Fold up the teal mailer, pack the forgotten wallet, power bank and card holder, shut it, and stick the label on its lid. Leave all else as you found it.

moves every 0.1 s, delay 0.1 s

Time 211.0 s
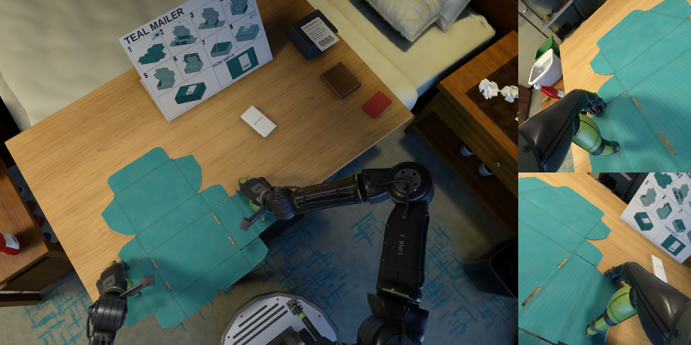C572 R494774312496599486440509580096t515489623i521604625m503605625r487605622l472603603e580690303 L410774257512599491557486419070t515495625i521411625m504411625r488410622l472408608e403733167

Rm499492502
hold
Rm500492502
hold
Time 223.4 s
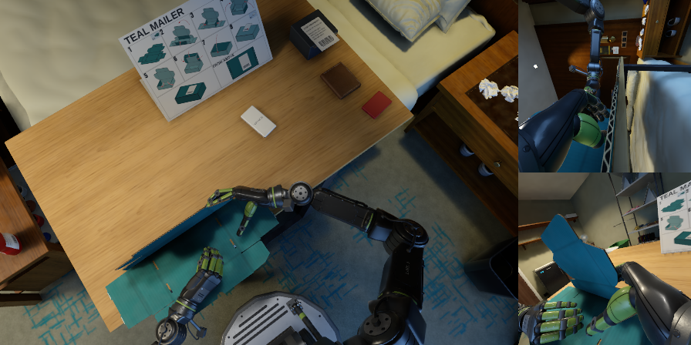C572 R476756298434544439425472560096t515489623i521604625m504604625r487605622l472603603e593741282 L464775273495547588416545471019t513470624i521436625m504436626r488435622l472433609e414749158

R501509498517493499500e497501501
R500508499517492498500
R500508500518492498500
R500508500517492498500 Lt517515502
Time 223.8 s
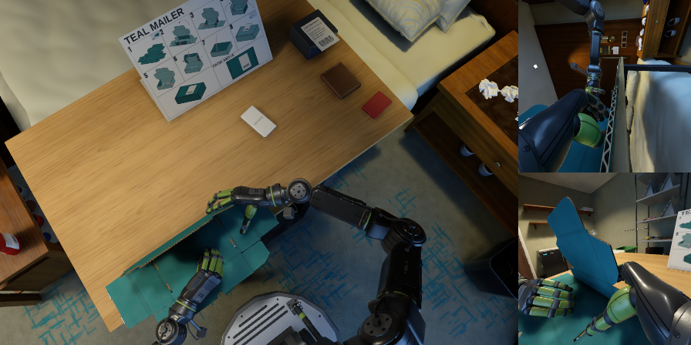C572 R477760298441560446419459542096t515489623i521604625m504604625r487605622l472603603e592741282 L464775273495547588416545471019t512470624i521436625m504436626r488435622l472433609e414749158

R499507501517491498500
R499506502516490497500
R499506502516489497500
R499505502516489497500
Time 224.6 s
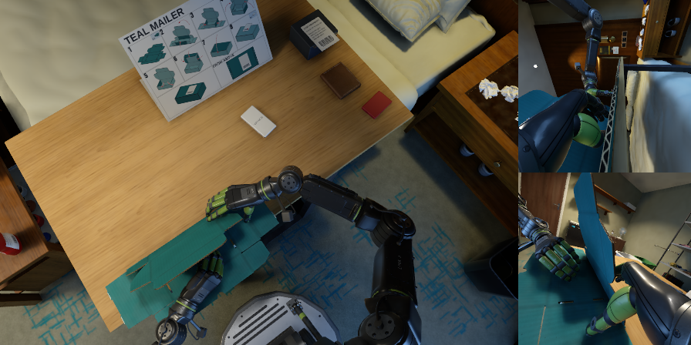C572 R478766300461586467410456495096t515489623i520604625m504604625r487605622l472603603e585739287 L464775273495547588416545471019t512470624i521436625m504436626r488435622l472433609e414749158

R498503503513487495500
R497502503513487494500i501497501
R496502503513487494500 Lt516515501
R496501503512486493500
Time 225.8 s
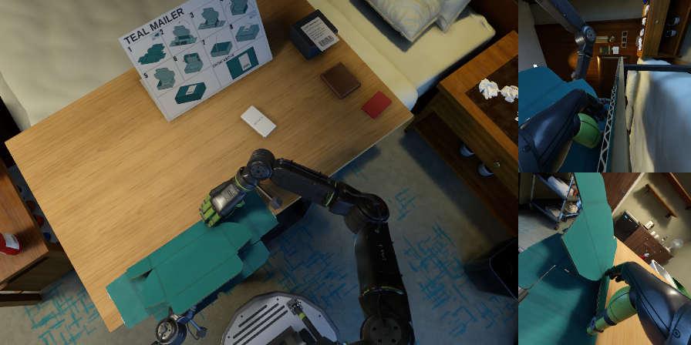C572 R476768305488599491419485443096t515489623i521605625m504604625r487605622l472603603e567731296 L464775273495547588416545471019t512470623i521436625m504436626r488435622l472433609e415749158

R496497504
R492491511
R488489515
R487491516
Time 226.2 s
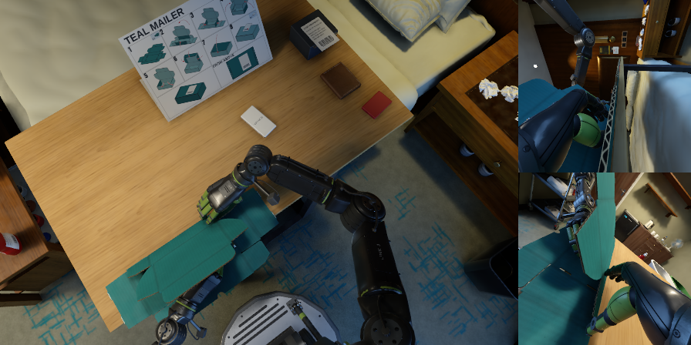C572 R473766308488599491419485443096t515489623i522603625m504604625r487605622l472603603e564730297 L464775273495547588416545471019t512470624i521436625m504436626r488435622l472433609e414749158

R488496517e480491504
R488499518i500499500r500499500l500499500e480491503
R488500518t500501500i499500500m500499500e478492502
R490500520t500504501i499499500m500496500r500496500l500498501
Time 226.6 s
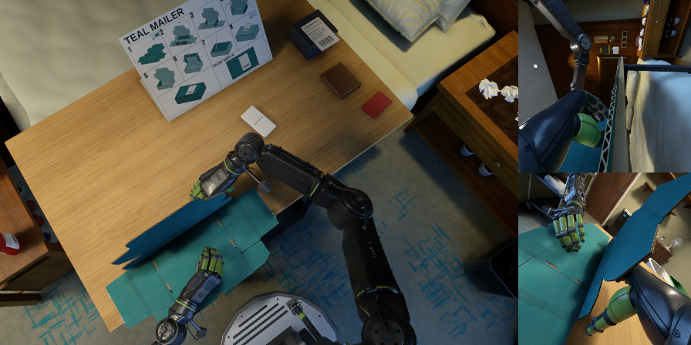C572 R468764315489599491419486443096t515489624i522601626m504604625r488604622l472602603e555726298 L464775273495547588416545471018t512469624i521436625m504436626r488435622l472433609e414749158

R501495525t500507502i499496501m500497500r500497500
R513488529t500514503i499491501m500495500r500496500l500497502
R524487529t500504501i500499500m500499500
R531490526t500510501i500498500m500498500r500495500l500496502
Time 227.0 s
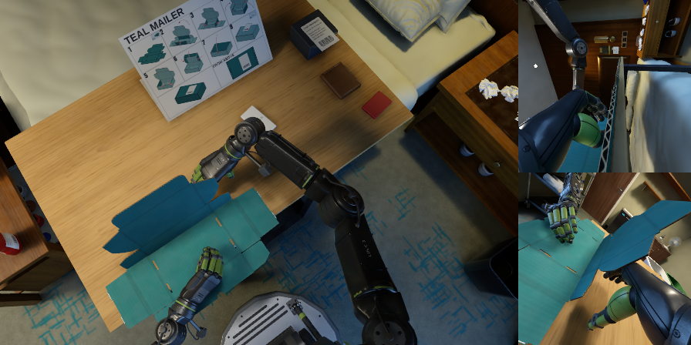C572 R470761326488599491419486443083t515499626i521595627m504600625r488600622l472600605e549722299 L464775273495547588416545471018t512469624i521436625m504436626r488435622l472433609e415749158

R534493524t500497498i500500499m500496500l500498501
R535493521501500499500m500495500r500495500l500498501
R537492513502500498500t500497498i500499499m500495500l500498501
R538492503504501497500t500502500i500499500m500499500r500495500l500495502e540497502 L499507498t518516502
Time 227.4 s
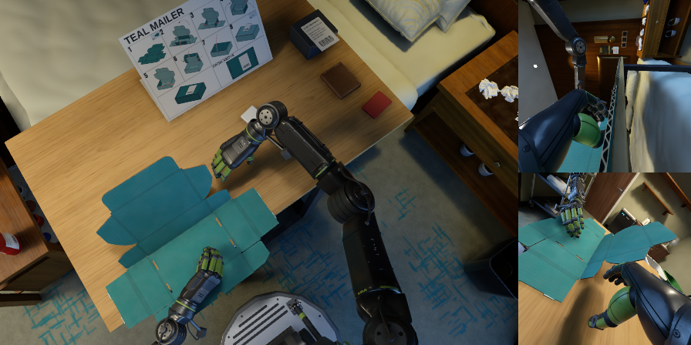C572 R485758336489599492419487443081t515499625i521595626m504596625r488595622l472597606e555719301 L464775273495547588416545471018t512469624i521436625m504436626r488435622l472433609e414749158

R535493487506502497500t500518501i500491501m500495500 L500500498
R530494471507502496500t500505500i500495500m500495500r500495500 L500492497t517517502i500499500m500499500r500499500l501499500
R521496460506503496500m500495500r500496500l500496501 L499487489497499496500
R511498455506503496500t500499499i500499499m500495500r500495500l500495501 L497486479496498492500t511514500i500497500m500498500r500498500l500498500
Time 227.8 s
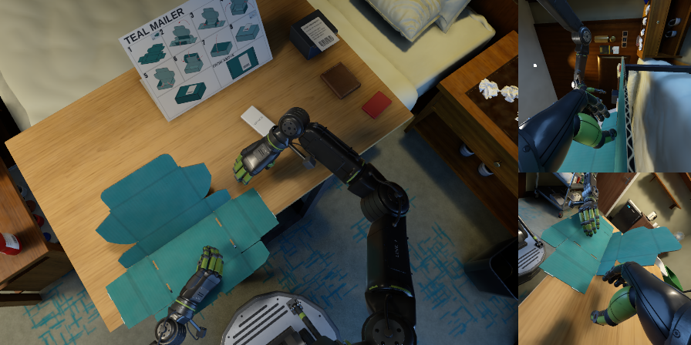C572 R499756329494600502417496445066t515509625i521588626m504590625r488590621l472593608e575719300 L464772273495548587416545470026t520476626i521436625m504435626r488435622l472433609e413747159

R494502455506502496500i500497500m500495500 L496488467495497488500t507509499
R479505458506501496500t500507500m500498500r500496500l500496501 L496490459493496485500i500497500m500497500r500497500l500497500
R467507464506502496500t500504500i500496500m500496500r500496500l500496500 L495492456493495484500t496499500
R462507468507502496500t500504500i500496500m500495500r500495500l500495500 L495493457493495484500t489492500i500497500m500497500r500497500l500497500
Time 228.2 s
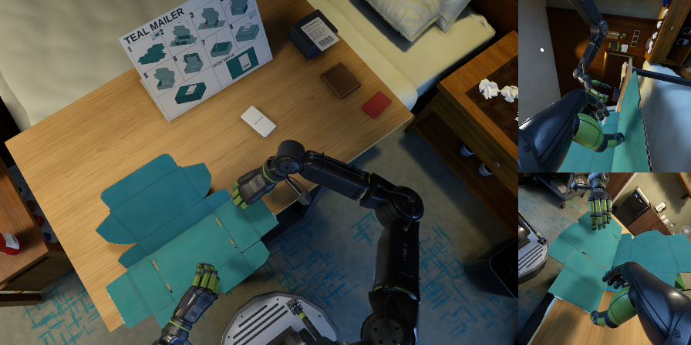C572 R495758312501599511415506448061t515510624i521586626m504586625r488585621l472587609e584721297 L463768259500557582427557461039t529487625i521433625m504433626r488432622l472430609e411742147

R461507470507502496500t500503500i500496500 L496496457493495484500t488490499
R461508470506502496500t500504500i500495500m500495500r500495500l500495500 L496498457493495484500t491493499i500497500m500497500r500497500l500497500
R462509471506502497500t500504500i500495500m500495500r500496500 L496501457493496484500
R463511472506502497500t500504500i500495500m500495500r500495500l500495500e461504500 L496505461493496485500t498501500i500497500m500497500r500497500l500497500
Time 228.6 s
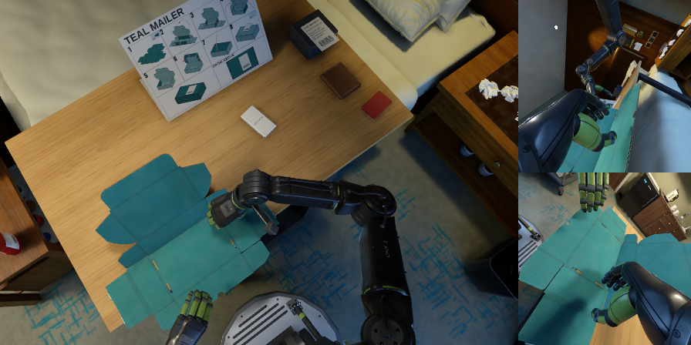C572 R479762300507598521414517452051t515515624i521580626m504580625r488579622l472581609e569724299 L461767240509564576446567450034t516478624i521430625m504430626r488429622l472427610e417738126

R467517476t500504500i500495500m500495500 L495518478493495485500
R473524481502500500500t500506499m500498499 L494530499493495484500t500503500i500497500m500497500r500497500l500497500
R485524490t501515498i500492499m500496499 L490525523494495484500t500502500
R495518497t500502500i500497500m500499500 L487512535494495485500
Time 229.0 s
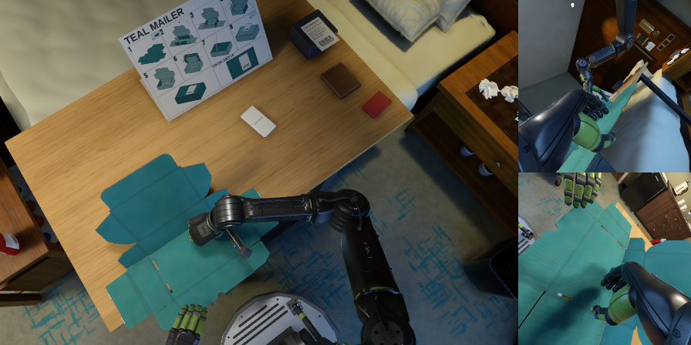C572 R465770290510596525414521454040t515520624i521575626m504575625r488575622l472577609e555727298 L459776233520568570466572440038t515480624i521427625m504426626r488426622l472424610e423737116

R501515501t500496501i500501500 L491503526496497491500
R502514500
R504514500i501508501 L501499501
Ri501511502
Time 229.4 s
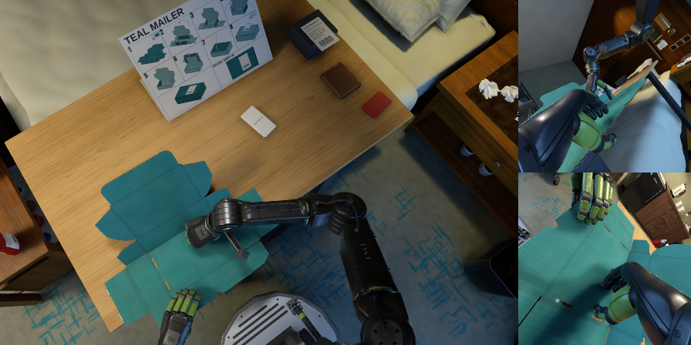C572 R464774290508596525413519454035t515520625i520566623m504573625r488575622l472577609e553730296 L456778242525569568477573435041t516482625i521426625m504426626r488425622l472423610e420742125

Ri502513503m500502501
Ri502515504 Lt499498500
Ri503516504
Ri503518504m499502501
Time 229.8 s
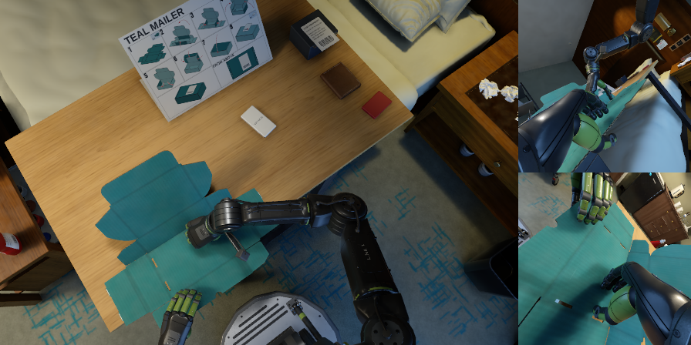C572 R464774290507596525413518454036t515519625i520566623m504574625r488575622l472577609e554730296 L456778242525569568476573435041t515482625i521426625m504426626r488425622l472423610e420742125

Ri503519503 L499494501499501500500
R505513500i503521503 L497485502498503500500
Ri503522503 L495477504498503501500t499497499
Ri503523502 L495473507497501501500
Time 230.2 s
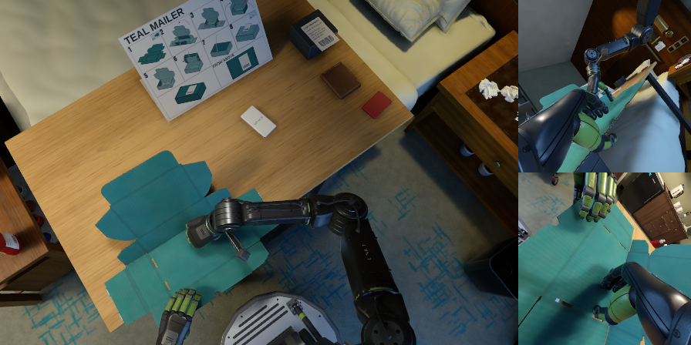C572 R464773290507596525413518454037t515519625i521567624m504575626r488575622l472577609e554730296 L455774242526570566475572435042t516482625i521426625m504426626r488425622l472423610e417739126

Ri503524502m500499500 L495472510497500501500
Ri503525502 L492474514497501502500
Ri504526501 L489478519497501502500t498495500
Ri504527501 L486483522496500501500
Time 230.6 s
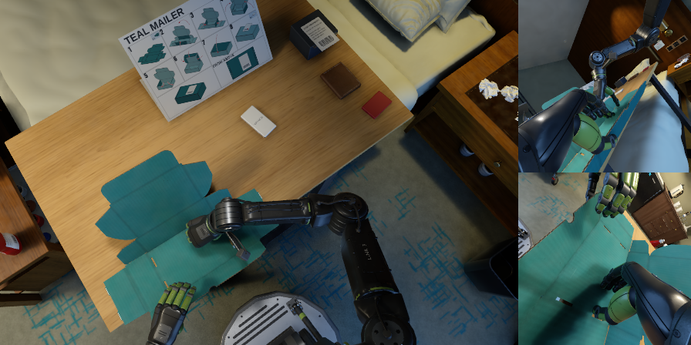C572 R464773290507596525413518455038t515519625i521569625m504574626r488575622l472577609e554730296 L452763247525573563473568432044t516484624i521426625m504426626r488425622l472423610e409730131

Ri504528501 L485490524496500501500t497491499
Ri504528501 L483497526497500502500t497489499
Ri504529500 L484503526497500502500t496489499
Ri504530500 L484509526497500502500t496488499
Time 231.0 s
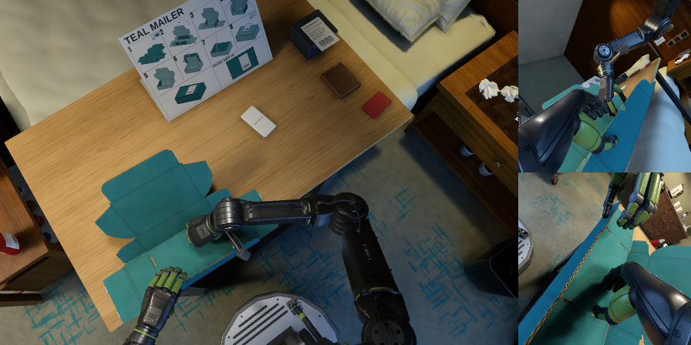C572 R464773291507596526413518455038t515519625i521570625m504574626r488575622l472577609e554730296 L446761256524577560472564429044t517485625i521426625m504426626r488425622l472423610e401722142

L487510520498500502500
Ri505530499 L493507511t495492499
Ri505531499 Lt495497499
Ri505531499 L498503502
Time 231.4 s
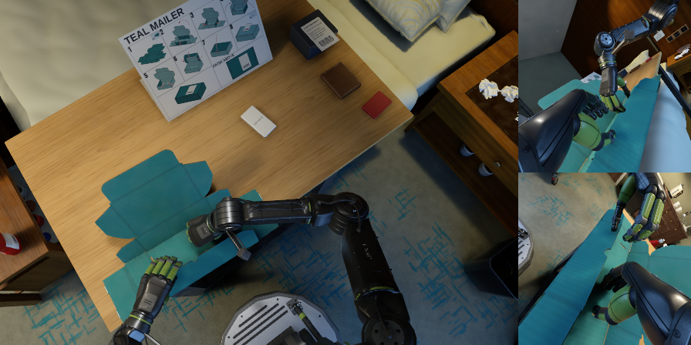C572 R464773291507596525413518455039t515519625i521571625m504574626r488575622l472577609e554730296 L443763262523578558471562427035t516475624i521426625m504426626r488425622l472423610e398720150

Ri505531499 Lt494500499
Lt495502500
L499500499t494503500
L502496494501500500500t494503500
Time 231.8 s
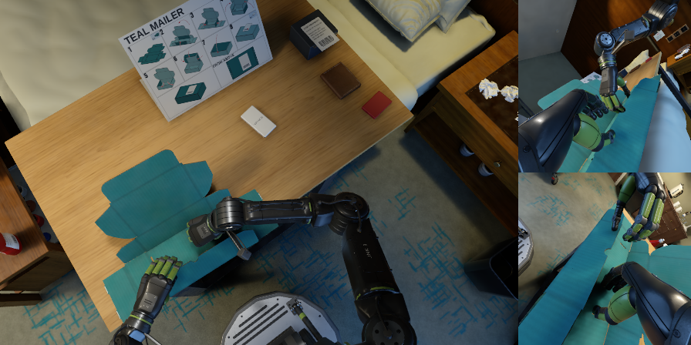C572 R465773291507596525413518455039t515519625i521572624m504574626r488575622l472577609e554730296 L443763262523578558471562427035t516475624i521426625m504426626r488425622l472423610e398720150

L505494489502500499500t495504500
L507495485502500499500t496504500
L508497484502500499500t497505500
L509500484502500499500t499505501
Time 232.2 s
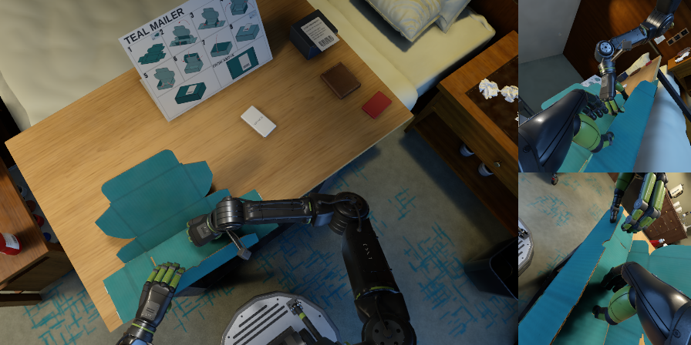C572 R464773291507597525413518455039t515519625i521572624m504574626r488575622l472577609e554730296 L446760257524577560472564429037t512478624i521426625m504426626r488425622l472423610e399721145

L509502484502500499500t500504501
L509504485502500499500
L509507486502500499500t501501500
L509509486502500499500t502499500
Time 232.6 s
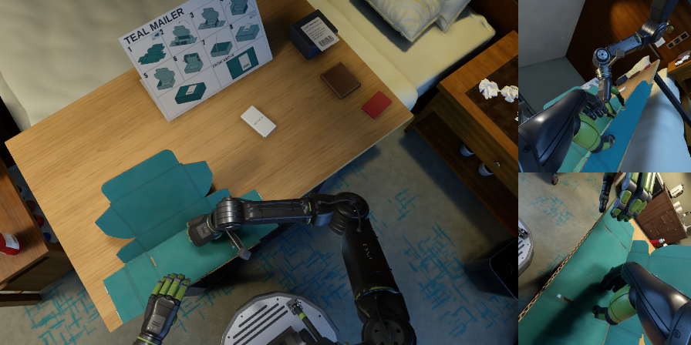C572 R464773291507597525413518455039t515519625i521572624m504574626r488575622l472577609e554730296 L450761250524575562473567431042t512483625i521426625m504426626r488425622l472423610e403724137

L506508490t503498500
L502504495501500500500
hold
hold
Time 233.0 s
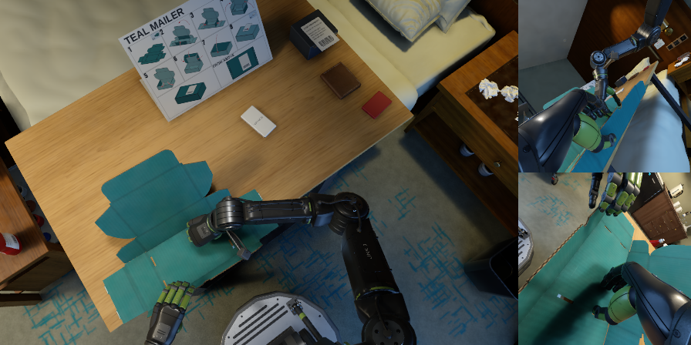C572 R464773291507597525413518455039t515519625i521572624m504574626r488575622l472577609e554730296 L452763246525573564473568432041t514481625i521426625m504426626r488425622l472423610e408729131

Ri504530500
hold
hold
L499501502
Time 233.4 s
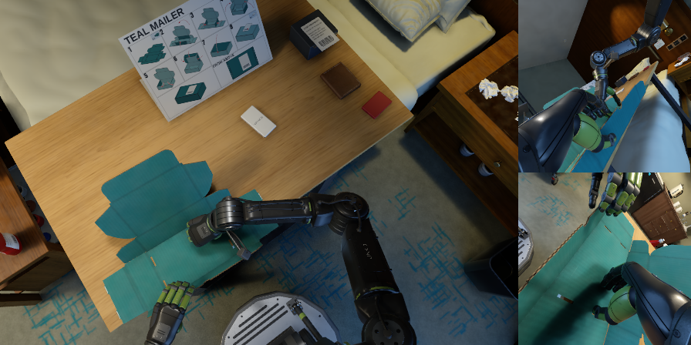C572 R464773291507597525413518455039t515519625i521572625m504574626r488575622l472577609e554730296 L452763246525573564473568432040t515481625i521426625m504426626r488425622l472423610e408729131

hold
hold
Ri504531499
hold
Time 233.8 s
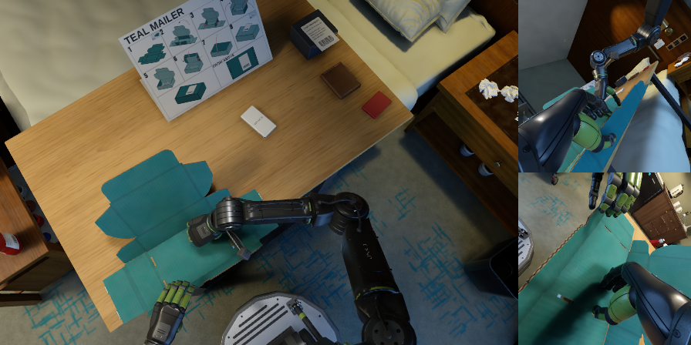C572 R464773291507597525413518455039t515519625i521572625m504574626r488575622l472577609e554730296 L452763247525573564473568432040t515481625i521426625m504426626r488425622l472423610e408729132

L497499498t500502500i500498500m500498500r500498500l500498500
L486494483
L474489467499500498500
L464488465497500492500
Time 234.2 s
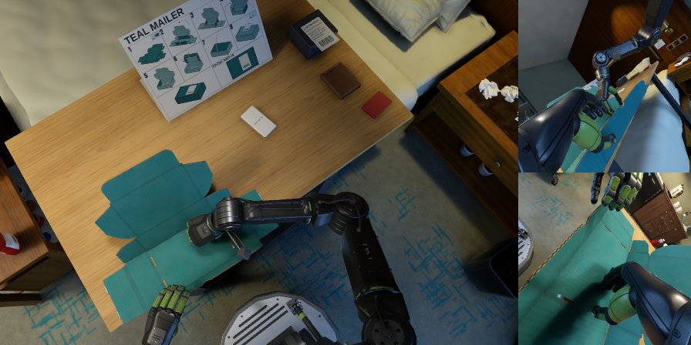C572 R464773291507597525413518455039t515519625i521572625m504574626r488575622l472577609e554730296 L448761242525573563473568432043t515482625i521424625m504424626r488423622l472422610e408726128

L457489472495499486500
Ri504531499 L450491483494497483500
L445493492494497482500
L442494499494497482500
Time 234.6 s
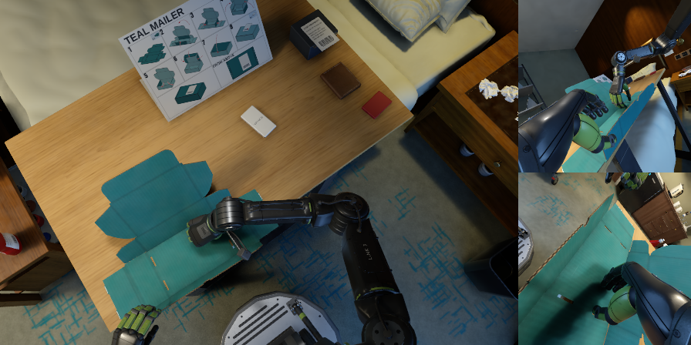C572 R465773291507596525413518455039t515519625i521572625m504574626r488575622l472577609e554730296 L430757231538571559489567427044t515483625i521424625m504424626r488423622l472421610e407708119

L444496505494497483500
Ri505532499 L449501517494497483500
L455505530494497482500
L464509541494497482500
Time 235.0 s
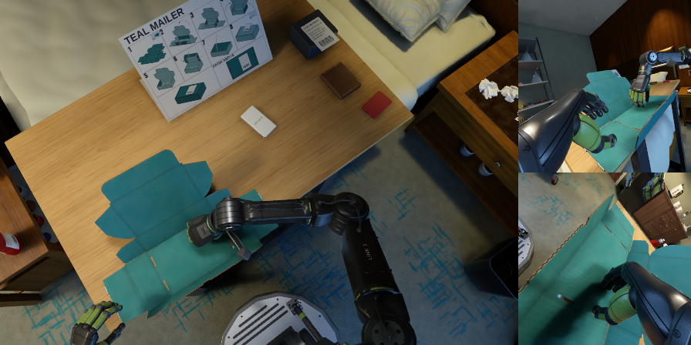C572 R464773291507596525413518455039t515519625i521572625m504574626r488575622l472577609e554730296 L408756234553565555508561421044t515483625i521424625m504424626r488423622l472421610e405712123

L472512547494497482500
L475513550494497482500
L475513550494496483500
L476513549494496483500
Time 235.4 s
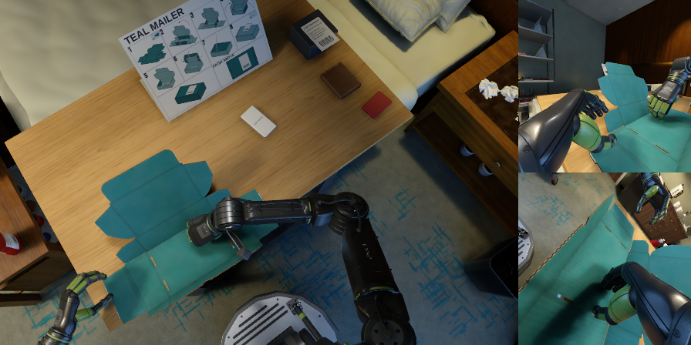C572 R464773291507596525413518455039t515519625i521572625m504574626r488575622l472577609e554730296 L396761254568553551525549416044t515483625i521424625m504424626r488423622l472421610e402727144

L478513549494497484500
L485514550496498490500
Ri504533499 L495514550
Ri504533498 L513514544
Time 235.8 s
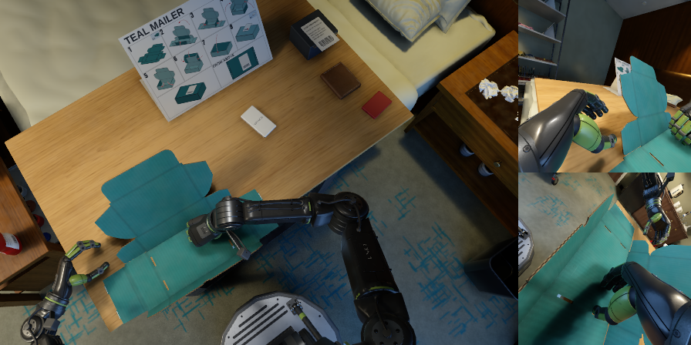C572 R464773291507597525413518455039t515519625i521572625m504574626r488575622l472577609e554730296 L389766275575543550536537414044t515483625i521424625m504424626r488423622l472421610e404733173

L526513536
L520509520
L506503506
L499500499
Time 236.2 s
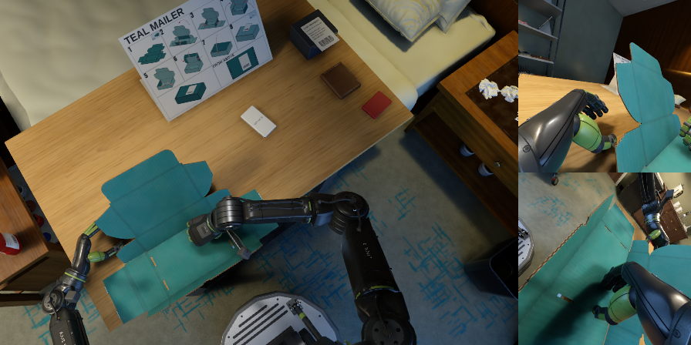C572 R465773291507597525413518454040t515519625i521573624m504574626r488575622l472577609e554730296 L397770288575543550536537414044t515483625i521424625m504424626r488423622l472421610e409735187

hold
Ri503532499
hold
Ri503531500
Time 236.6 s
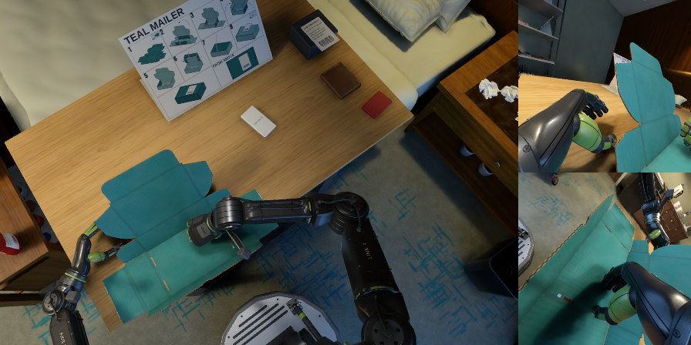C572 R464773291507597525413518454040t515519625i521573624m504574626r488575622l472577609e554730296 L397770288575544550536537414044t515483625i521424625m504424626r488423622l472421610e409735186

hold
L498500499
Ri503531499
hold
